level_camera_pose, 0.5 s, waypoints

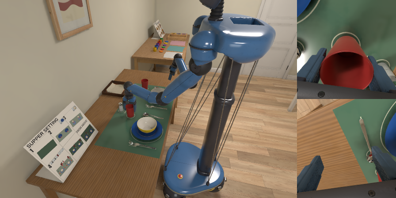R 231 818 1609, -19 97 16, -45 6 -89, 92. L -158 892 1160, -1 100 1, -97 -1 26, 74. Base. Camera 1719, 0 56 83, 100 1 0
R558704652481597516455506411092 L460723540499600501403499526074 B500500500

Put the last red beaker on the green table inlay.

L461723540499600501403499526094
